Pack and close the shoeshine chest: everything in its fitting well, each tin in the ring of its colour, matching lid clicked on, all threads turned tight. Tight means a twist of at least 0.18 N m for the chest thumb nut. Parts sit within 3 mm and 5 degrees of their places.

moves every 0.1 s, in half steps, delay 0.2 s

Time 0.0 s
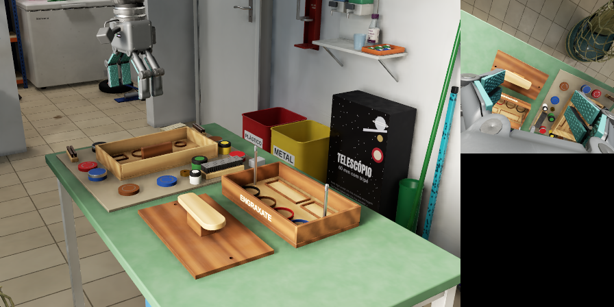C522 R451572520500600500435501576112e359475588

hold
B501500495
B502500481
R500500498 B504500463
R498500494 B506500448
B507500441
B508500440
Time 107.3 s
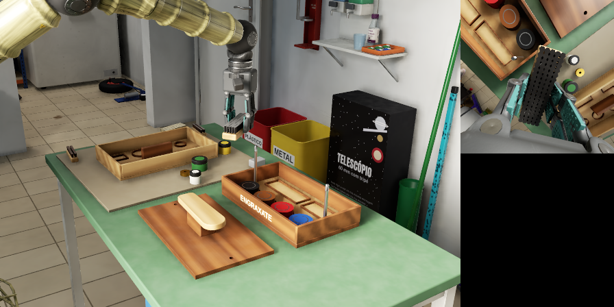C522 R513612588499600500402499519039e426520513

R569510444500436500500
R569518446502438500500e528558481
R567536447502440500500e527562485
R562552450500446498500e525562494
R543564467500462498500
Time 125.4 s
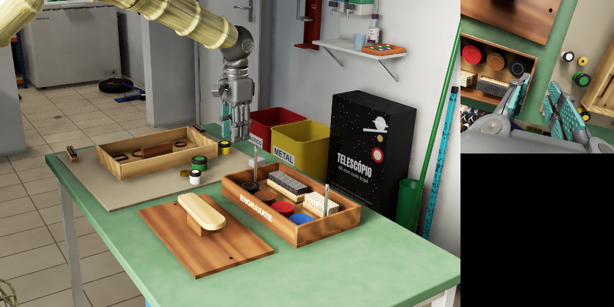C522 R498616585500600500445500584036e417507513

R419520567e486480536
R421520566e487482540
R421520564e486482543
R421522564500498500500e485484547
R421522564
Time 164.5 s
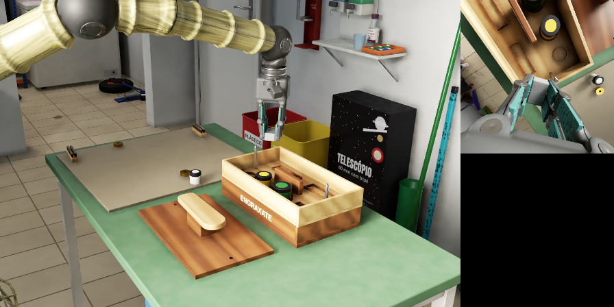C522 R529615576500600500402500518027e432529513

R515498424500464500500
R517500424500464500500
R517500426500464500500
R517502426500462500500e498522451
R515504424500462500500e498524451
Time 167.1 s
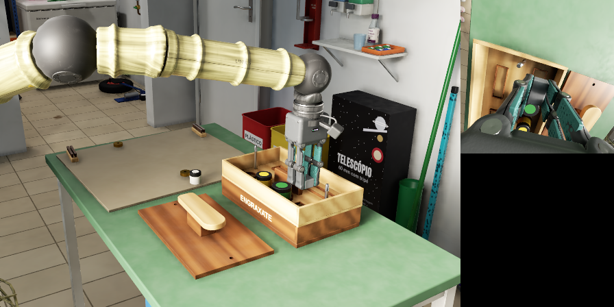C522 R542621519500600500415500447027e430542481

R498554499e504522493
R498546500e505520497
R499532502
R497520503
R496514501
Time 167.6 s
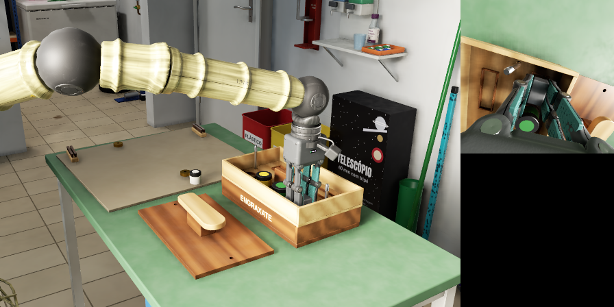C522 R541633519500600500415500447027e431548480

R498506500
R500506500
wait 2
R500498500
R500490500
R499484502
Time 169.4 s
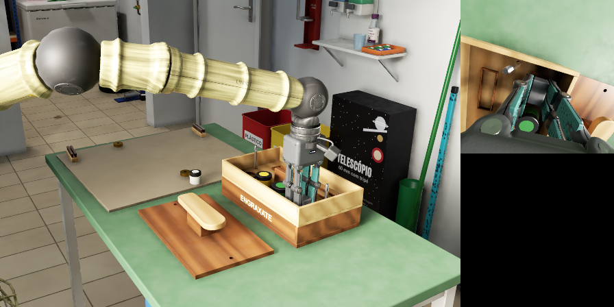C522 R541634519500600500415500447027e431547480

R498506500
hold
hold
R498498500
R498490500
R500484500
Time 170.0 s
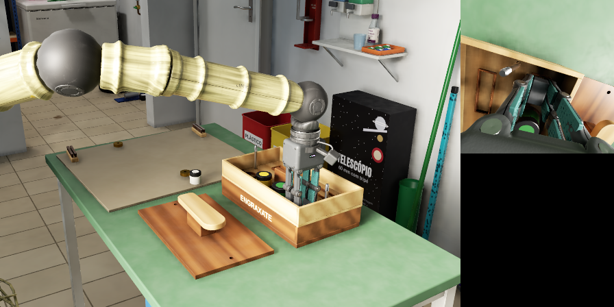C522 R541635519500600500415500447027e431548480

R499482502
R499488502
hold
hold
hold
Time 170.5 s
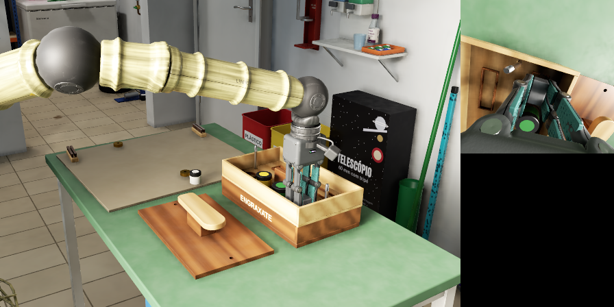C522 R541632519500600500415500447027e431547480

R498506500
R498514500
R500516500
R500514500
hold
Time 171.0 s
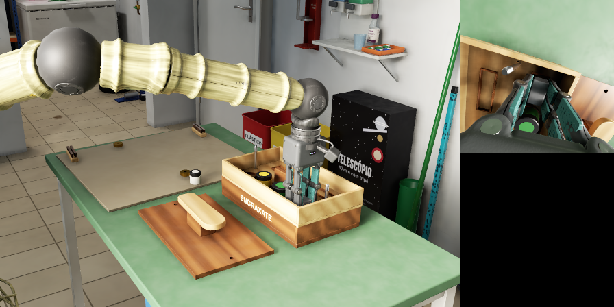C522 R541634519500600500415500447027e431548480

hold
R500500500
hold
hold
hold
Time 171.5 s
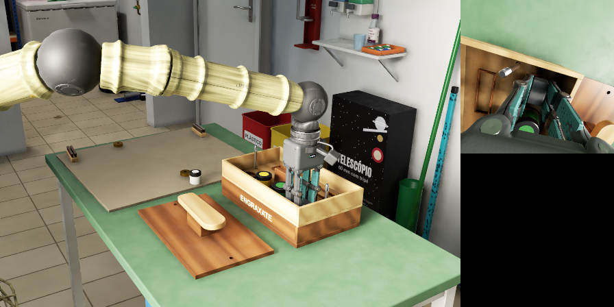C522 R541635519500600500415500447027e431548481

R498498500
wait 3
R500500502500500500510
R499502502500500500507
R499504502
hold
hold
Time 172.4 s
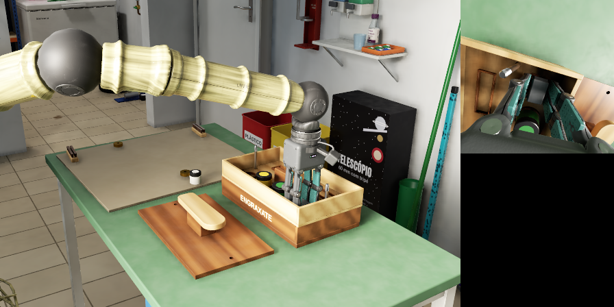C522 R541635519500600500415500447035e431548481

hold
R498488500
R499470502
R497448503
R492436508
R475446525
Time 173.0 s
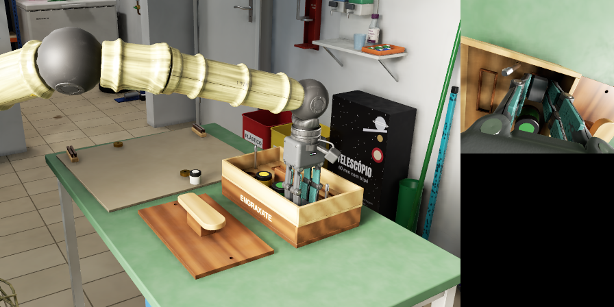C522 R541629519500600500415500447034e430545481

R459462543498500500516
R442476557e478466485
R431486570500500500500e479470482
R427492573
R426496576
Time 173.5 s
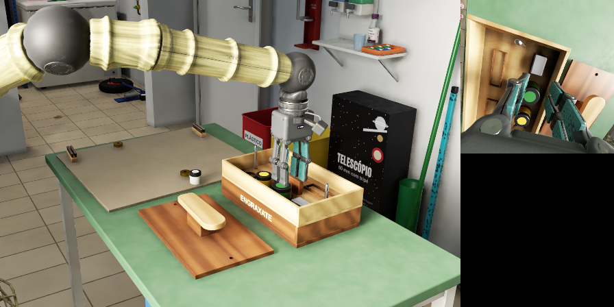C522 R529620532500600500415500447050e425535477

R426500576
R426502576500498500500e489476505
R428502575e492478508
R427504573e493478514
R428506575500500502500e495476520
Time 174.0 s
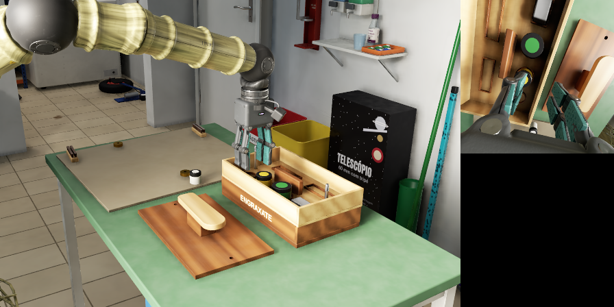C522 R511620550501600500416501446050e421527478

R428508575e497478523
R427510573e498480527
R429516573e499482531
R433522570e504486534
R434530567e507490537
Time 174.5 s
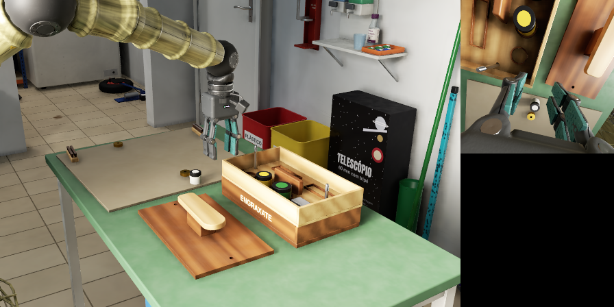C522 R489623572500600500416500446050e420521485

R451540551500498500500e510498533
R469546532
R483542516
R493532506
R498514500
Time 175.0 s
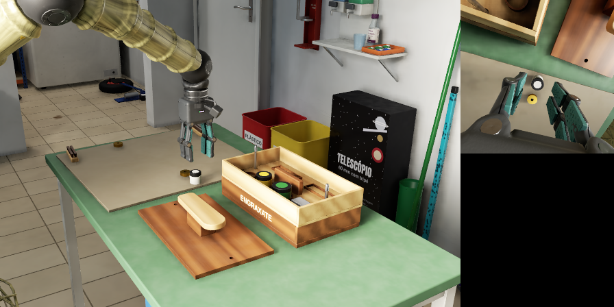C522 R478633584500600499416500446050e423520494

hold
R500500500
hold
hold
hold
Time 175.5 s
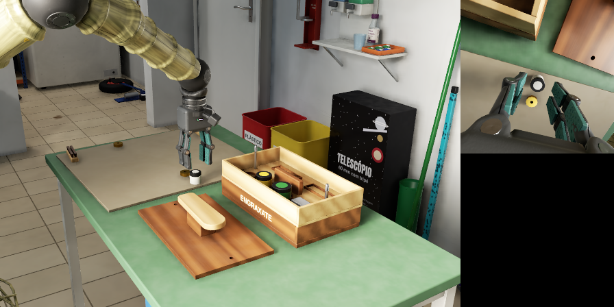C522 R478636585500600500416500446050e423521494

hold
hold
R500500500
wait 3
R498512500
R496526499
R498538500
R500540500
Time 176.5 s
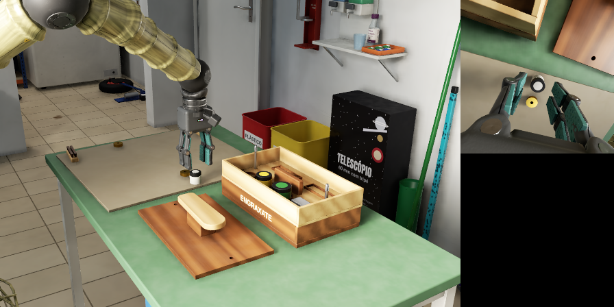C522 R477639584500600500416500446050e424522495

R500530500e511518502
R498520500
hold
hold
R500498500500500500474
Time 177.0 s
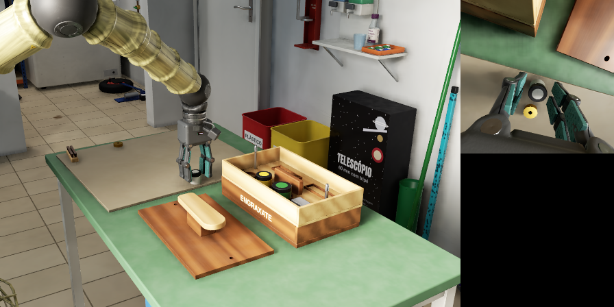C522 R477646584500600500416500446050e426525496

hold
hold
hold
hold
hold
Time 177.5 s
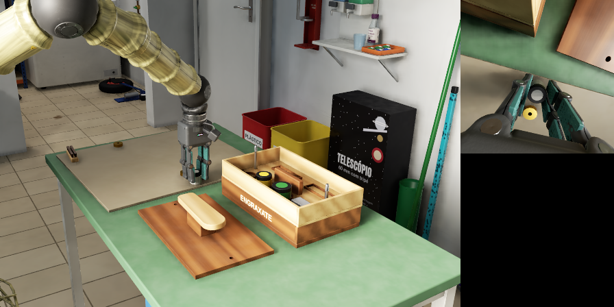C522 R477646584500600500416500446029e426525496

R498500500500500500492
hold
hold
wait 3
R500482502
R500462502
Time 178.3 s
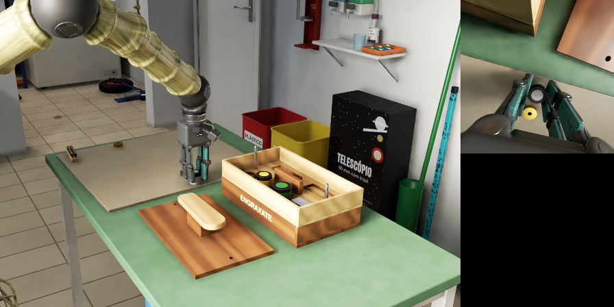C522 R477646584500600500416500446029e426525496

R504438499
R509420494
R529412485500502500500e481482474
R549420474
R571440460
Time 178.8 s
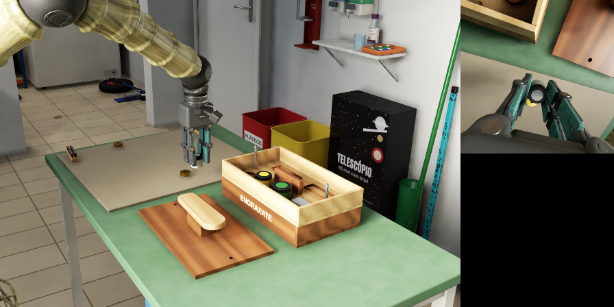C522 R480628583501600500416501446029e422519492

R583456453
R589470452500502500500
R587482452e516526498
R580492456e516528500
R565498464e515524504
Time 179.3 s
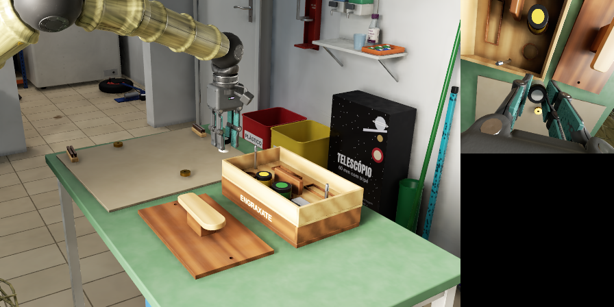C522 R503617570499600500415500447029e423523488

R542506478
R524512488
R509510496
hold
hold
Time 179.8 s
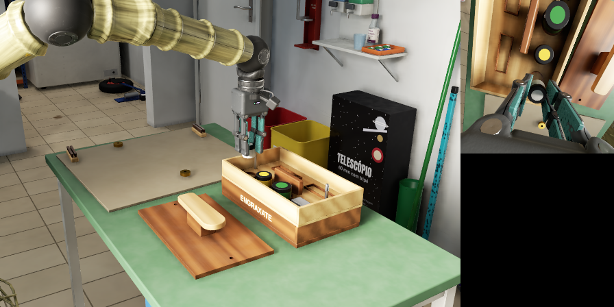C522 R514619564500600500415500447029e426527489

hold
R499500502
hold
R499500502
hold
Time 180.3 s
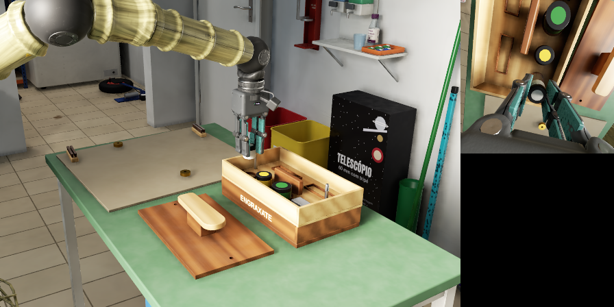C522 R513619564500600500415500447029e426527489

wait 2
R500512502
R499528502
R499542502
R500548502
R500542500
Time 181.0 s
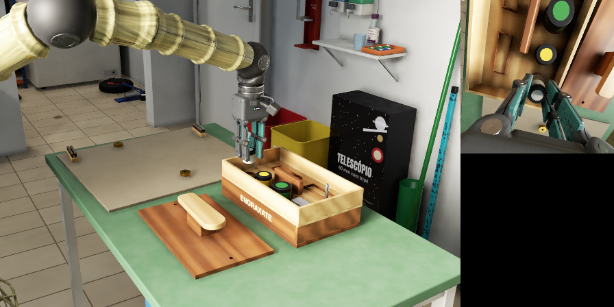C522 R513626564500600500415500447029e427529490

R498530500
R498520500500500500500
R498514500
R500508502
hold
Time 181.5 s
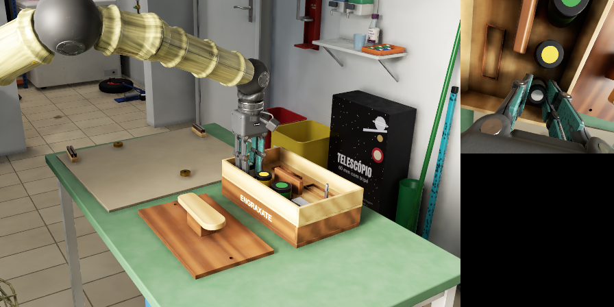C522 R513633564500600500415500447029e429532491

hold
R498500500500500500513
hold
hold
hold
hold
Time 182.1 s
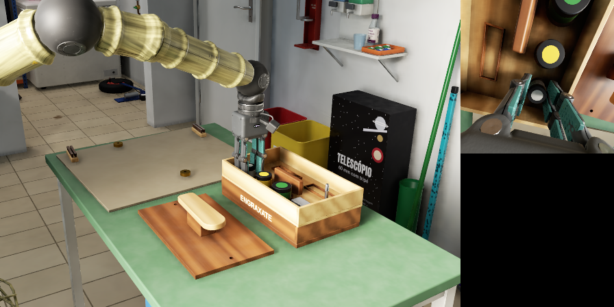C522 R513633564500600500415500447042e429532491

hold
hold
hold
R500498500
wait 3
R498482500e498500492
R498460500
R499436502
R497420511
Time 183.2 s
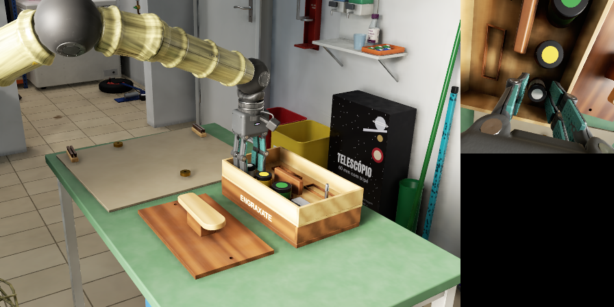C522 R514629564500600500415500447042e428531490

R488420534
R479436559500502500497e493472531
R473462585e502480549
R468488598e507484562
R466504605498502500500e509488570
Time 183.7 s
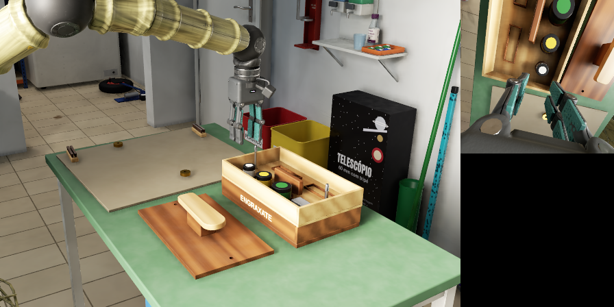C522 R509611579500600500415500448039e425523496

R465512603e511496569
R465516603500502500500
R465520601502504500500
R465522603
R465522603500502500500e508510574
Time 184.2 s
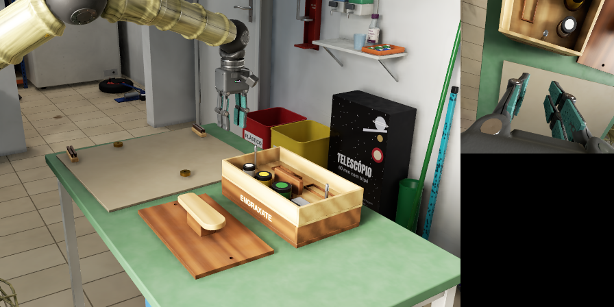C522 R500615604500600499413500450039e427521516

R465524603500502500500
R466528599502504500500
R467526601
R467526601500502500500
R467526601500502500500e499522581
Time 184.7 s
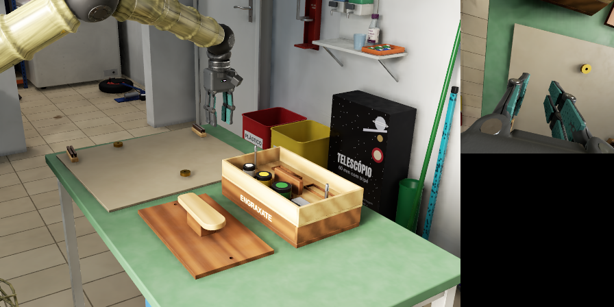C522 R491622633500600500412500452039e429524539

R466528599e498528579
R466528599502502500500e493528582
R467528601502504500500e490530585
R467528601e487532583
R468528596e487534581
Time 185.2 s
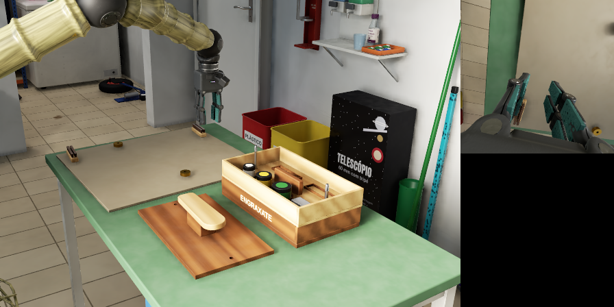C522 R481630663499600500411499455039e427531562

R471524585e487534573
R476520572e485530559
R482516552e488524544
R488510534e492514527
Re498506511
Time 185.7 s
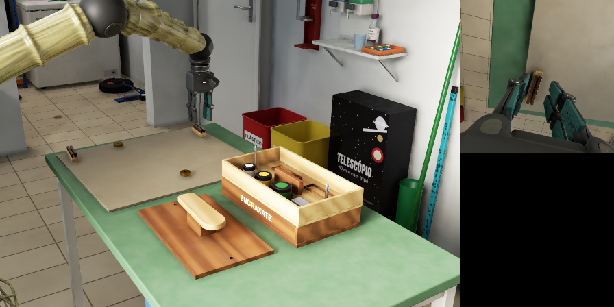C522 R475636683499600500411499455039e423540581

R499500502
hold
hold
R500512500
R500528500
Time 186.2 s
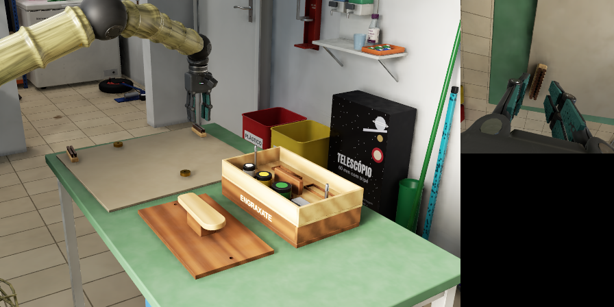C522 R474636684499600500411500455039e423541582

R500542498
R500542498
R500532500
R498522500500500498500
hold
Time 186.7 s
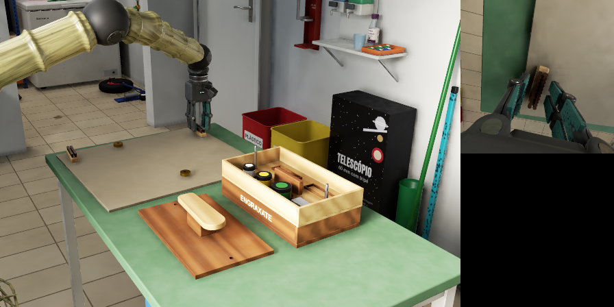C522 R474646684499600500411499455039e424545584

R500502500
hold
R500500500500500500475
hold
hold
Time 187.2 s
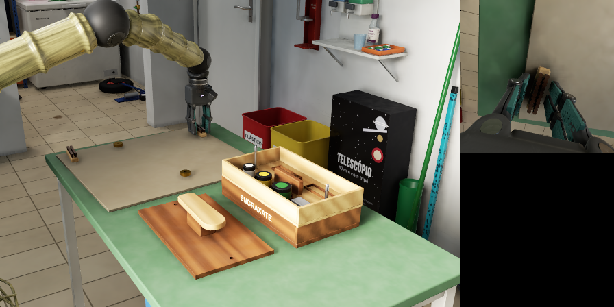C522 R475647684500600500411500455035e424546584

hold
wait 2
R498484500500500500490
R501466496
R511448479
R523440459e508468457
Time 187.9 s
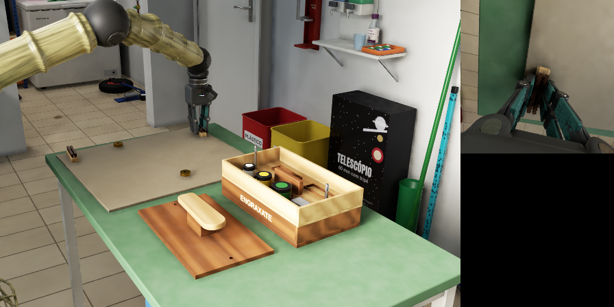C522 R474645684500600500411500455021e423544583

R536444438e516470440
R545458421
R549468414
R551474412499498502500
R551476412
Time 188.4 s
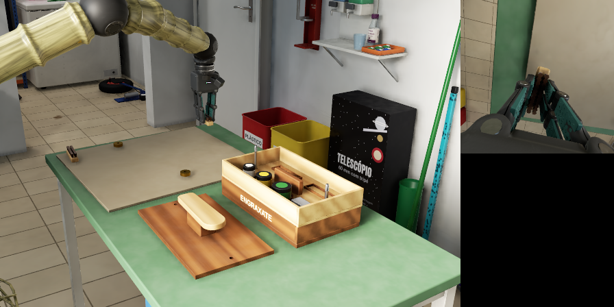C522 R483632668500600500411500455021e427535567

R551480412500498500500e518490430
R552482409e517494426
R552482407500498500500
R552484409
R553484411498498500500
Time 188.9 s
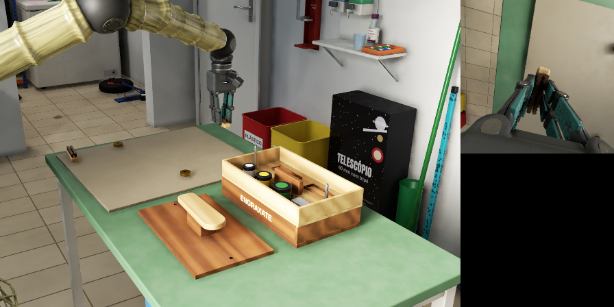C522 R499626641500600501412500453021e431532548

R553486411e508502440
R550486410500498500500e510506438
R552488409500498500500e508508440
R553488411500498500500
R552488409
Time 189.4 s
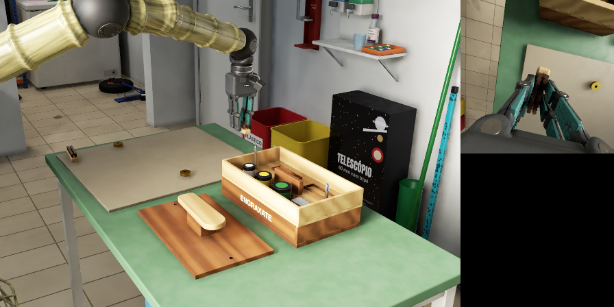C522 R513622616500600500413500451021e434533532

R550488410500498498500
R551486412
R551488412498498500500e507518459
R552490409498498500500
R552492409500498500500
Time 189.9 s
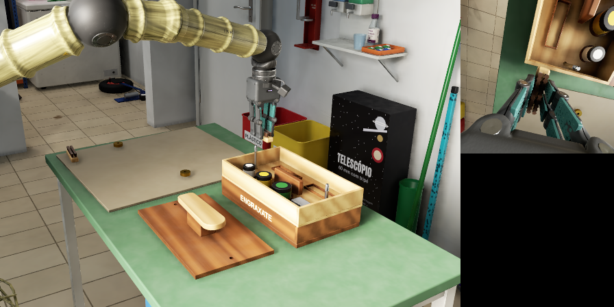C522 R526619593500600500414500450021e435536519

R552490409500498500500
R551490412
R553492411500498498500
R551492412e509530477
R551494412
